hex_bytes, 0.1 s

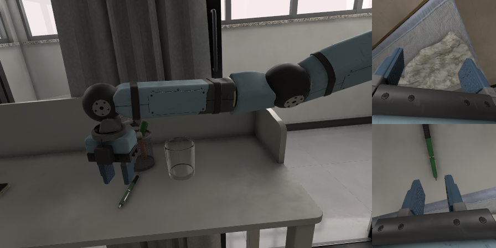R -176 301 467, 0 100 2, 99 1 -15, 37. L 448 -22 -52, 0 100 0, 75 0 -67, 94. Camera 1124, -3 37 93, 100 8 0

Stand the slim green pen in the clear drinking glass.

7FA80280E7FC7F48059B8800800800800800800000
